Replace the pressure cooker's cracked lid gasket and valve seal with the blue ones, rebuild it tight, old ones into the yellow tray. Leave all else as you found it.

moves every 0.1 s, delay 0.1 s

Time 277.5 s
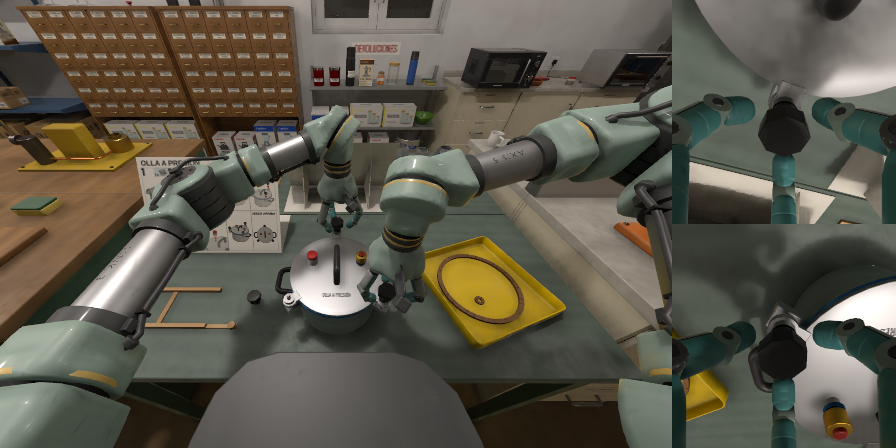C543 R523600309500600500420500560046t500469646i527516647m473515646e591523309 L499600361500600500436500423045t500531646i527485646m474485646e440554323 E500542

R499498499500502500500t500503500i496498500m503498500 L499499498500502500500t500497500i497502500m502502500
R499498499500503500500t500509500i496497500m504498500 L499499498500503500500t500493500i494503500m505503500
R499498499500507500500t500507500i496497500m504498500e500501500 L499498498500506500500t500497499i495502499m504502499e503503500
R499499498500511500500i496497500m504498500e500504501 L499498499500511500500t500499500i498501500m501501500
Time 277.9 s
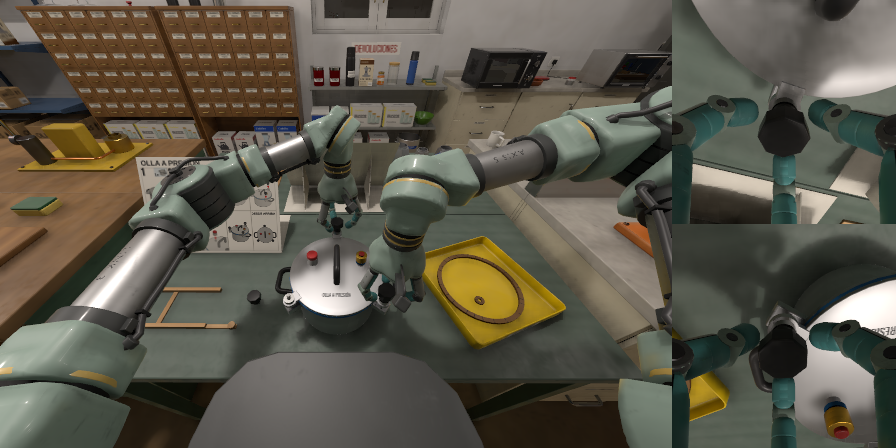C543 R523599309500600500422500563037t500475647i524513647m476513646e591523309 L499600360500600500433500425036t500526646i523487646m477487646e440554323 E500542

R499499499501521500500t500499500i495498500m504498500 L499499499500521500500t500497501i497502501m503502501
R499499499501532500500i496498500m504498500 L499499499500533500500t500497501
R499499499500547500500t500504499i496498499m503498499 L499499499500547500500t500496500i496502500
R499499498500559500500t500510497i491495496m508495496 L499498499500559500500i497502499m503501499
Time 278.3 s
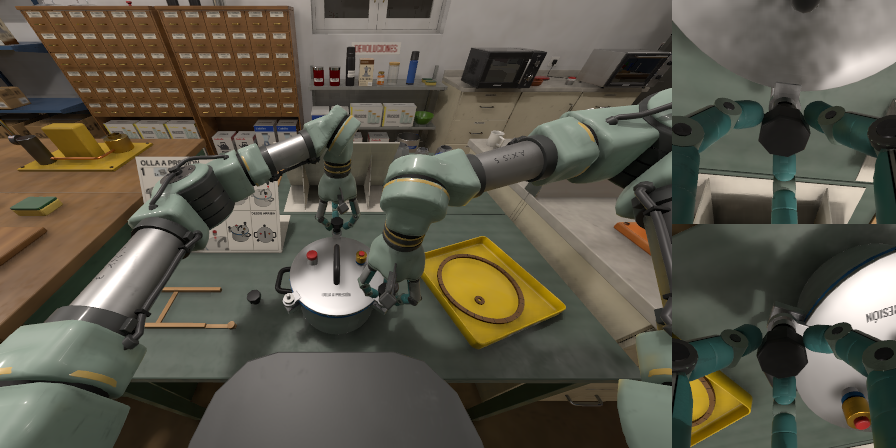C543 R523599309500600500446500584033t500474647i521511647m480513647e592525309 L499599360500600500413500451033t500524647i521487647m478488647e440552323 E500542

R500499498500566500500t500515494i485492492m514491492 L500499499500566500500t500493497i491506495m510504495
R500499499500569500500m514489492 L499499499500569499500t500489495i486510492m516508492
R499499499500570500500 L499499499500569499500t500489495m515507493
R499499499500570500500 L499498498500570499500t500488495i485510493m515508493
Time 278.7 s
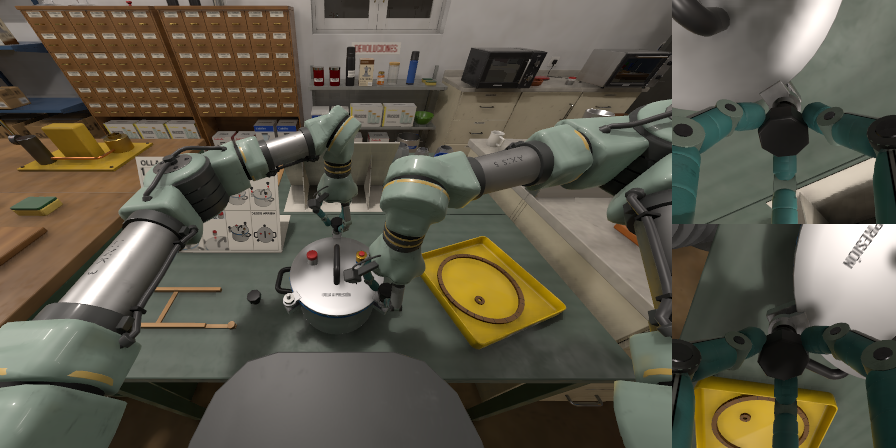C543 R523599309500600500520500598029t500477646i519511646m481513646e592529310 L499600360500600499403500526030t500523646i520488646m480489646e439548323 E500542

R499499499500570500500 L499498498501570500500i485510492
R499499498500570500500 L499498498500570500500
R499499498500570500500 L499498498500570500500
R499499498500570500500 L500498499500570500500e503493499
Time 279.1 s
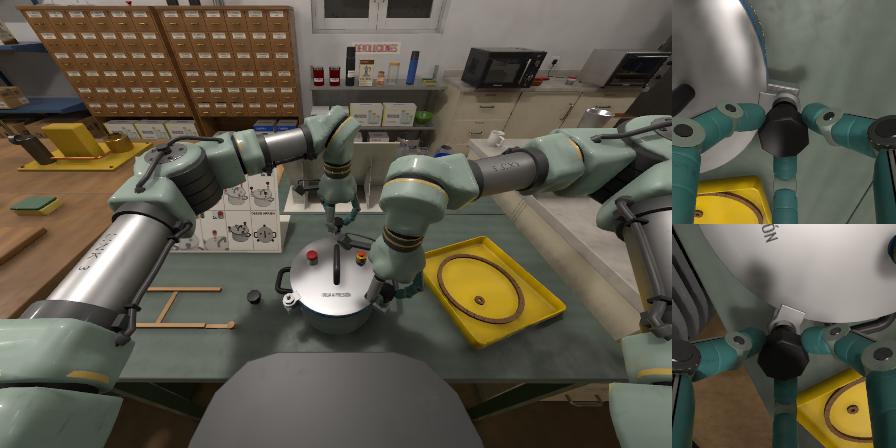C543 R523599309500600500585500553029t500477646i519511646m480513646e592533311 L499600360500600500452500588030t500523646i519488646m480489646e439543322 E500542

R499499498500570500500m513488493 L499498499500570499500m516507492
R499498498500570500500 L499498498500569499500
R499499498500570500500 L499498498500569500500i486511492
R499499498500569500500 L499498498500570500500
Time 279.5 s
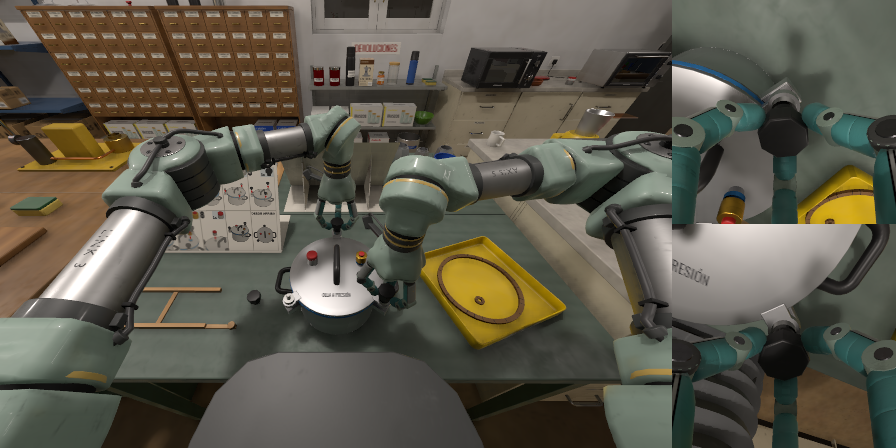C543 R523600309500600500597500475029t500477646i520511646m481513646e593538312 L499600360500600500529500596030t500523646i519488646m480489646e439540322 E500542

R499499498500569500500i485493493m512487493e500520503 L499498498500570500500
R498499498500570500500 L499498498500570500500
R498499498500570500500 L499498499500570499500
R498499498500570500500 L499498499500570499500
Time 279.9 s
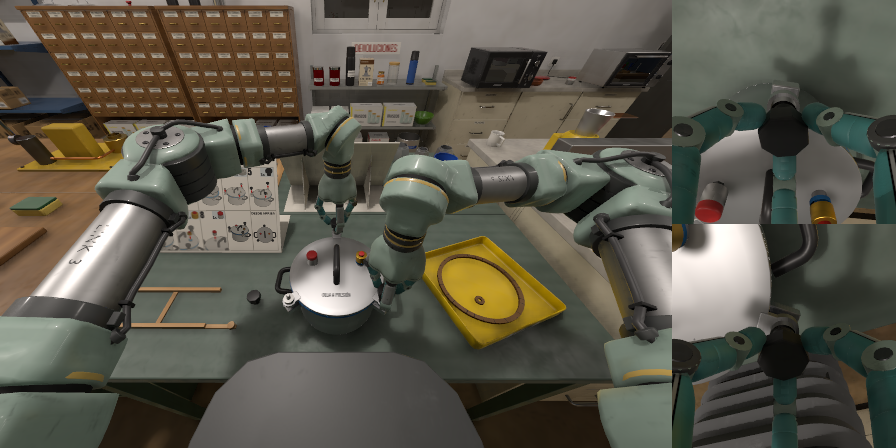C543 R523600309500600500558500418029t500477646i519511646m480512646e593542313 L499600360500600500584500553030t500523646i520488646m480489646e439538321 E500542

R498499499500570500500 L499498499500570499500
R498499499500570500500 L499498499500570500500
R498499499500570500500 L499498498500570500500
R498499499500569500500 L499498499500570500500
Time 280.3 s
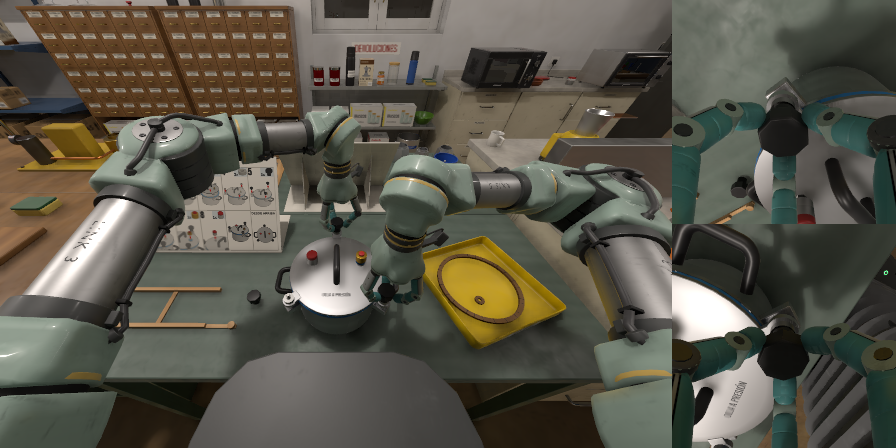C543 R524600309500600500480500402029t500477646i519511646m480512646e593549314 L499600360500600500597500476030t500523646i520488646m480489646e440535321 E500542

R498499499500569500500e495523503 L499498499500569500500e502498499
R498499499500569500500 L499498499500570500500
R498499499500570500500 L499498499500570500500
R498499500500569500500t500512495i486493493m512487492 L499498499500569500500
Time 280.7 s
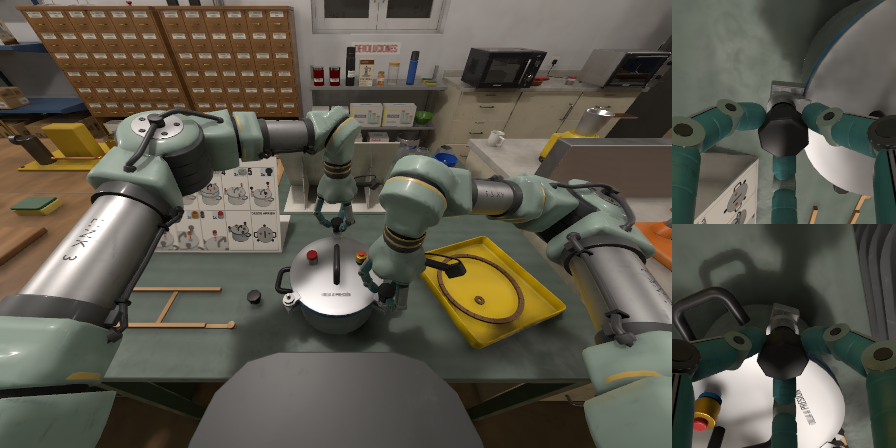C543 R523600309500600500416500446029t500477646i519511646m480512646e591556314 L499600360500600500550500413030t500523646i520488646m480489646e440533321 E500542

R499499500500562500500 L499498499500562500500
R499499500500552500500 L499498498500552500500
R499499500500534500500 L499498499500534500500
hold
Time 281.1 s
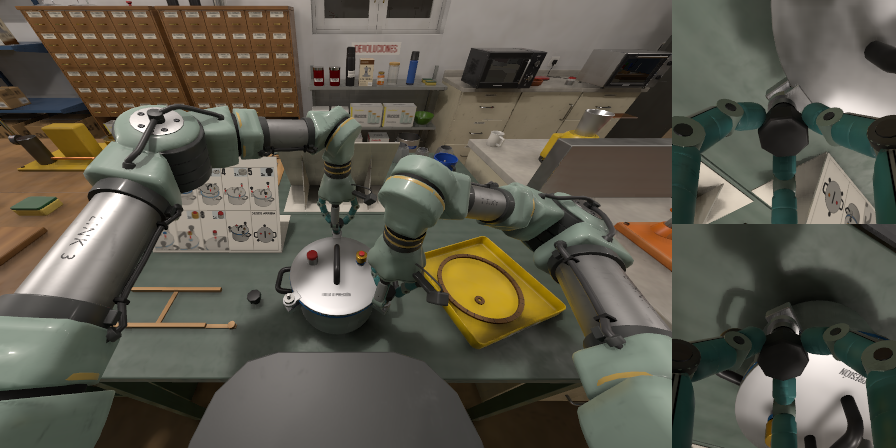C543 R523600309500600500401500516029t500477646i519511646m480512646e589563315 L499600361500600500478500402030t500523646i520488646m480489646e441532320 E500542

Li486511493m515507493
hold
hold
hold
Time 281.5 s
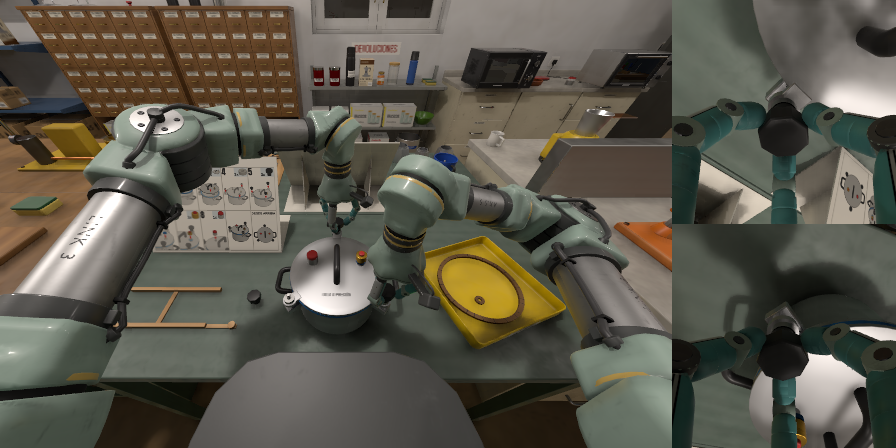C543 R523600309500600500402500521029t500477646i519511646m480512646e589563315 L499600361500600500474500403030t500523646i520489646m480489646e441531320 E500542

hold
L500497498
hold
Rm512486493
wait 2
R500498500501498500500t500506498i493496497m506493497 L500497498500499500500t500494498i493506497m508504497
R500498500501495500500t500501500i500500501m501500500 L500497499500496500500t500501500i499500500m501500500
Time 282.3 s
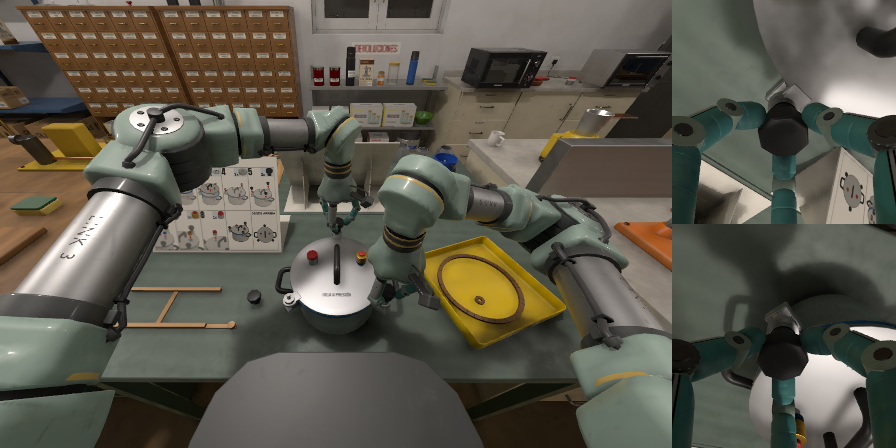C543 R523600309500600500402500521029t500477646i519511646m480511646e589563315 L499600360500600500474500403030t500523646i520489646m480489646e441531320 E500542

R500499500501485500500t500499500i501501500m499501500 L500497499500486500500t500502500i501499500m499499500
R500499500500473500500t500497500i502501500m498502500 L500498499500474500500t500503500i502499500m498499500
R499499499500457500500t500496499i503501499m497502499 L499499498500458500500t500503499i503498499m497499499
R499499499500445500500t500495500i505502500m496503500 L499500498500446500500t500505500i505497500m495498500
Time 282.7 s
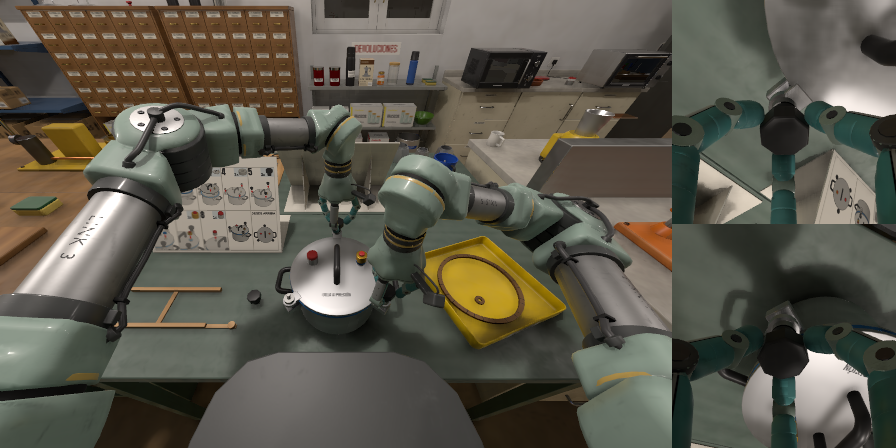C543 R523600309500600500400500503035t500474646i521513646m478513646e590561315 L499599361500600500492500400035t500526646i522488646m478487647e441532320 E500542

R499499498500438500500i506503500m496502500 L499499498500438500500m495498500e499510502
R499498499500435500500 L499499499501435500500
R500498498500434500500i502501500e505483499 L499499499501433500500
R499498499500434500500t500499500 L499499499501433500500i501499500
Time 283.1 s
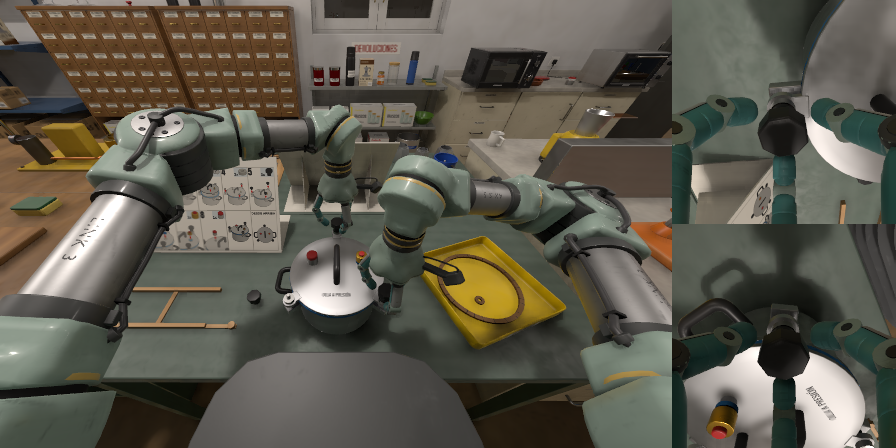C543 R523600309500600500422500437044t500470646i527515646m474515646e591554314 L499599360500600500558500419044t500530646i526485646m473485646e441534321 E500542

R499499499501434500500 L499499498500433500500t500501500
R499499499501434500500 L499499498500434500500
R500499499500434500500 L499498499500434500500
R500498499500434500500 L499498499500434500500
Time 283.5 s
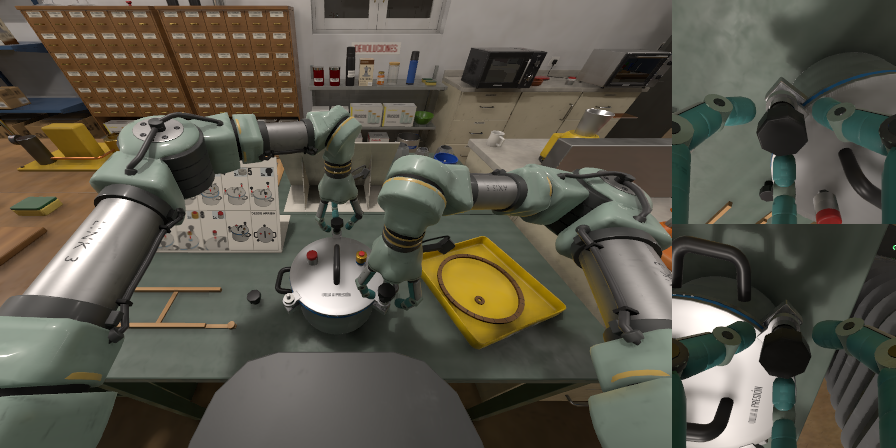C543 R523600309500600500478500402045t500469646i527515646m474515646e592550314 L499600360500600500596500473046t500531646i527485646m473485646e440535321 E500542

R499499499500434500500 L499499499500434500500
R499499499500434500500 L499499499500434500500
R499499498500434500500 L499499498500434500500
R499498499500434500500 L499499498500434500500
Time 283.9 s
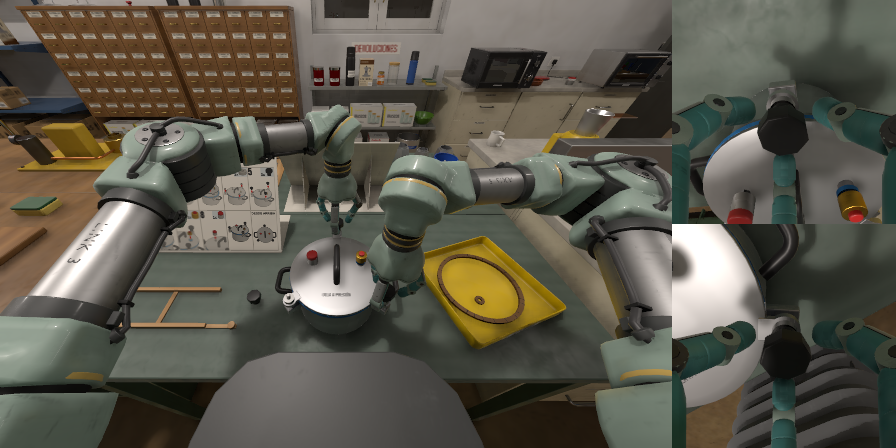C543 R523600309500600500552500414045t500469646i527515646m474515646e593543313 L499599361500600500588500547046t500531646i527485646m473485646e440537321 E500542

R499498498500434500500 L500499498501434500500e501512502
R500498499500434500500 L500499499500434500500
R500499499500434500500 L500499499500434500500
R500499499500434500500 L499498499500434500500
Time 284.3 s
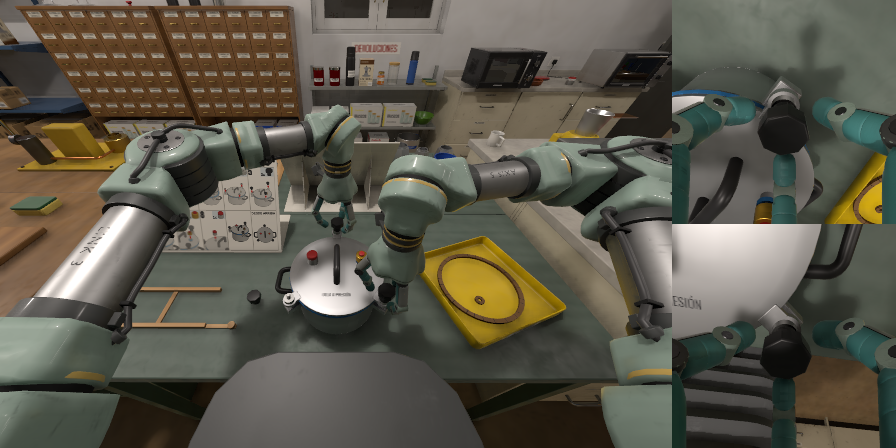C543 R523599309500600500599500483045t500469646i527515646m474515646e593536312 L499599360500600500522500598046t500531646i527485646m473485646e439541322 E500542

R499499499500434500500 L499498498500434501500
R499499498500434500500 L499499498500434500500
R499498499500434500500 L499499498500434500500
R499499499500434500500 L500499499500434500500e502515501
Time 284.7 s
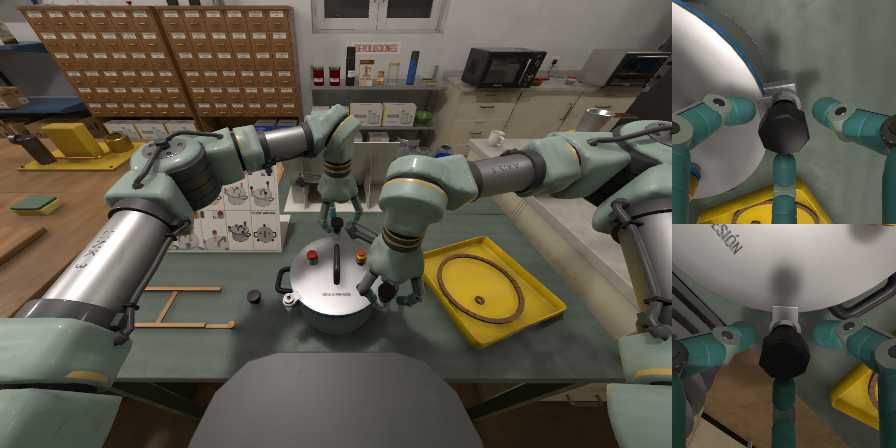C543 R523600309500600500583500556045t500469646i527515646m474515646e592532311 L499599360500600500448500585046t500531646i527485646m473485646e439543322 E500542

R499498499500433500500 L499499499500434500500
R499499499500433500500 L500499499500434500500
R500499499500434500500 L499499499500434500500
R500499499500434500500 L500499498500434500500
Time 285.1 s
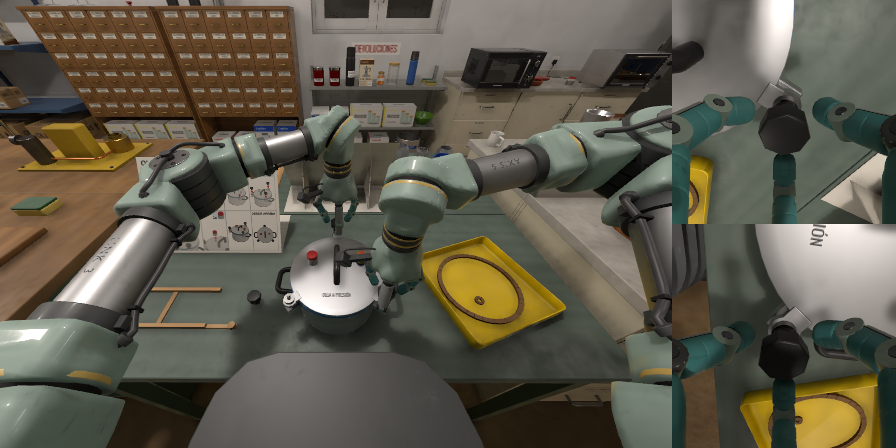C543 R523600309500600500520500598045t500469646i527515646m474515646e592528310 L499600360500600500403500526046t500531646i527485646m473485646e439548323 E500542

R499499499500434500500 L500499498500434500500
R499498498500435500500 L500499498500435500500
R499499498500441500500 L499498499500441500500
R500498499500451500500 L499498499500450500500
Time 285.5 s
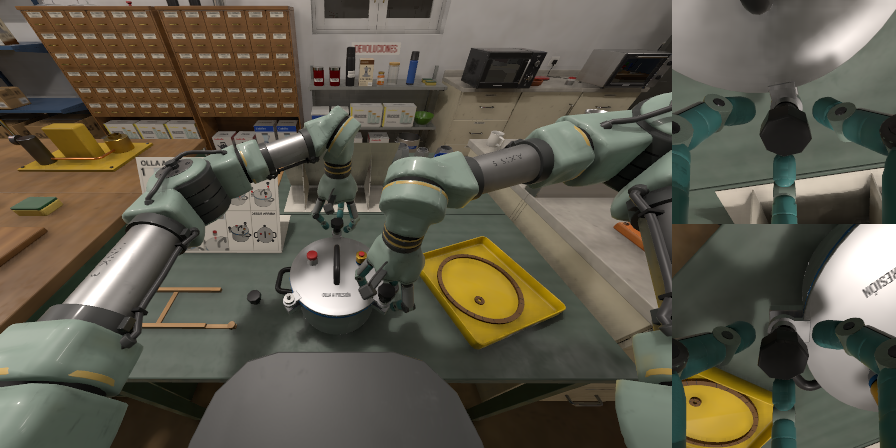C543 R523600309500600500447500585045t500469646i527515646m474515646e591524309 L499600360500600500412500452046t500531646i527485646m473485646e440552323 E500542

R499499499500468500500 L499499499500468500500
L499499499500484500500
R499499499500495500500 L499499499
hold
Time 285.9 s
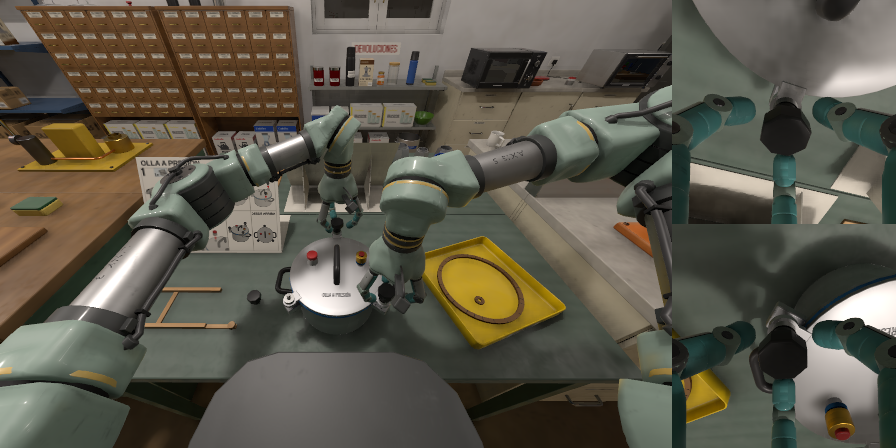C543 R523600309500600500420500561045t500469646i527515646m474515646e591523309 L499600361500600500435500424046t500531646i527485646m473485646e440553323 E500542

hold
R500499499500502500500t500504500i497498500m502499500 L499499498500502500500t500497500i497502500m504502500
R499499499500503500500t500507500i494497500m505497500 L499499498500503500500t500493500i494503500m506503500
R499499499500507500500t500503499i495498499m504498499 L499499498500507500500t500497499i495503498m505502498
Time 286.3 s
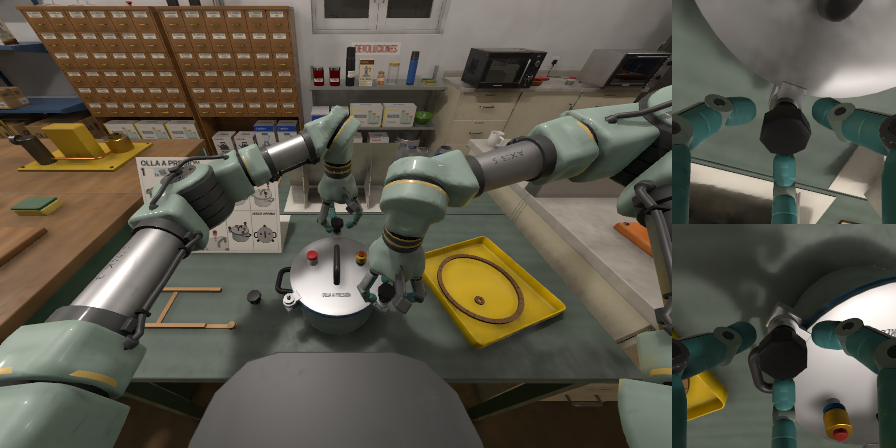C543 R523600309500600500421500561043t500471646i526514646m475515646e591523309 L499600360500600500435500424043t500530646i526485646m474485646e440553323 E500542

R499498499500511500500t500502500i498499500m501499500 L499498499500511500500t500498500i498501500m502501500
R499498499500521500500t500504500i496498500m503498500 L499498499500521500500t500496500i496502500m504502500
R500499499500532500500t500503501m502499501 L499498499500532500500t500497501i498501501m502501501e502498500
R500499498500547500500t500499500 L500499499500547500500t500496501i497502501m503502501
